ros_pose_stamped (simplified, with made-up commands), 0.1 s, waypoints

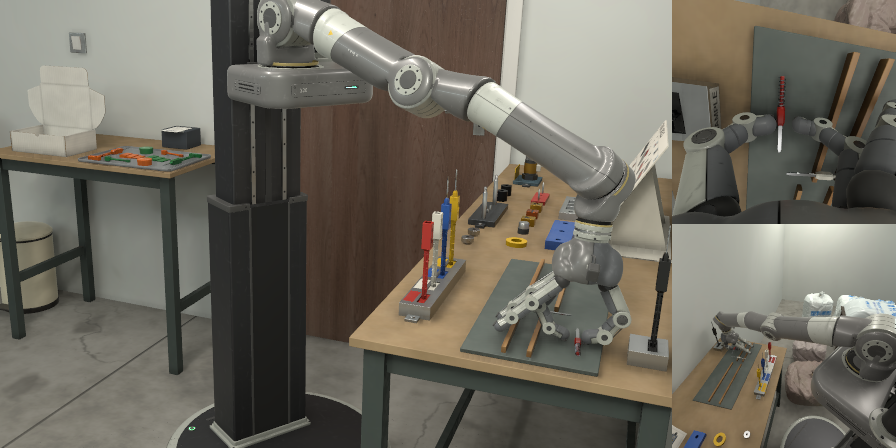R 808 107 5, 5 -14 -99, -78 -62 5, 19, tips 0 -22 158, 30 125 157, 0 20 160, -30 125 157. Base. Camera 1550 -913 556, -79 55 -28, 57 82 2
pose: {position: {x: 0.8082, y: 0.1067, z: 0.0051}, orientation: {x: 0.899, y: -0.432, z: 0.051, w: 0.052}}
gripper: {position: 0.0187}
thumb: {thumb_x: 0.0000, thumb_y: -0.0220, thumb_z: 0.1577}
index: {index_x: 0.0303, index_y: 0.1248, index_z: 0.1570}
middle: {middle_x: 0.0000, middle_y: 0.0201, middle_z: 0.1601}
ring: {ring_x: -0.0303, ring_y: 0.1247, ring_z: 0.1568}
base: {forward: 0.0000, left: 0.0000, turn_left: 0.000}

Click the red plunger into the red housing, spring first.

pose: {position: {x: 0.8085, y: 0.1067, z: 0.0051}, orientation: {x: 0.899, y: -0.432, z: 0.051, w: 0.051}}
gripper: {position: 0.0189}
thumb: {thumb_x: 0.0000, thumb_y: -0.0213, thumb_z: 0.1573}
index: {index_x: 0.0303, index_y: 0.1242, index_z: 0.1568}
middle: {middle_x: 0.0000, middle_y: 0.0202, middle_z: 0.1600}
ring: {ring_x: -0.0303, ring_y: 0.1243, ring_z: 0.1572}
base: {forward: 0.0012, left: 0.0000, turn_left: 0.000}
